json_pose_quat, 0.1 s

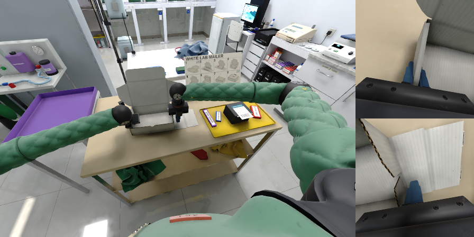R 654 -150 851, 0 0 -100, -6 -100 0, 0. L 700 119 846, 52 -3 -86, -6 -100 0, 9. Base. Head -14 47. Camera 137 -20 1444, 66 -16 -74, -24 -97 0
{"right": {"position": [0.654, -0.150, 0.851], "rotation": [0.001, -1.000, 0.031, -0.001], "gripper": 0.000}, "left": {"position": [0.700, 0.119, 0.846], "rotation": [0.006, 0.963, -0.028, 0.268], "gripper": 0.009}, "base": [0.000, 0.000, 0.000], "head": [-0.243, 0.821]}

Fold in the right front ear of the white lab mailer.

{"right": {"position": [0.653, -0.150, 0.851], "rotation": [-0.001, -1.000, 0.031, 0.000]}, "left": {"position": [0.702, 0.119, 0.837], "rotation": [0.007, 0.961, -0.029, 0.274], "gripper": 0.008}}
